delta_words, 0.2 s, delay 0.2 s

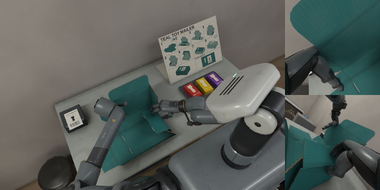R 21 983 620, -46 88 12, -86 -48 18, 45, tips 17 17 123, 26 78 125, 6 79 125, -13 41 67. L -224 936 597, 9 99 -7, 44 -11 -89, 96, tips 17 13 122, 29 -105 124, 6 -107 125, -18 -107 121. Base. Camera 1074, -5 79 61, 100 7 0

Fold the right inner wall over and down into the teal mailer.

R down 2 tipaway 0 close 1t500499501i500498500m500500500r500500501 L left 18 up 7 near 5 tipnear 3 ccw 2 tipleft 1t500500500i500498500m500500500r500500500 B500500500
